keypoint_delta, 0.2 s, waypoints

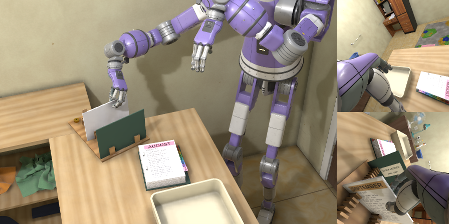R -273 1233 1627, -41 87 -29, 57 0 -82, 20, tips 14 29 124, 24 65 126, 6 64 125, -10 40 66. L 85 903 1425, 0 100 0, 49 0 87, 96, tips 15 12 123, 21 -106 124, 4 -106 125, -13 -107 122. Base. Camera 1378, -2 62 78, 100 4 0

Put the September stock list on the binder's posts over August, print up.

R500503500502501496497501504t501501501i499499500m500499500r500500500 L500500500 B500500500
